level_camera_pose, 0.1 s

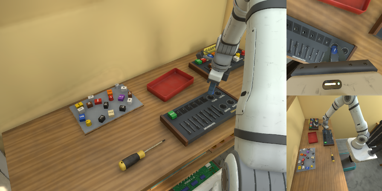R 260 617 720, -10 99 5, 47 0 88, 21. Base. Camera 1541, -4 66 75, 100 6 0
R565654430490599505547500588021 B500500500

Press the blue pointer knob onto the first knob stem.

R566654430491599505547500588000
